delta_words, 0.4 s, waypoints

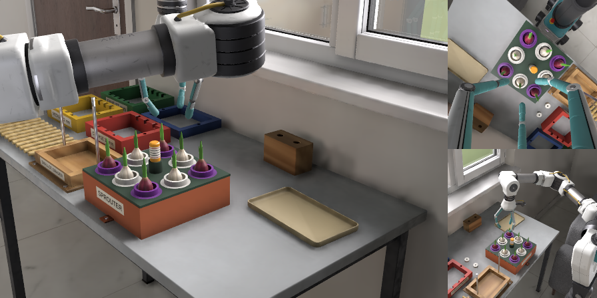R -104 397 1187, -1 100 1, -74 -1 67, 67, tips 0 -40 199, 35 20 200, -34 20 199. Base. Camera 605, 0 38 92, 100 0 0

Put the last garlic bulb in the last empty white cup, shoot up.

R left 14 up 34 near 24 tipaway 0 open 3t500499500i501501500m499501500 B500500500
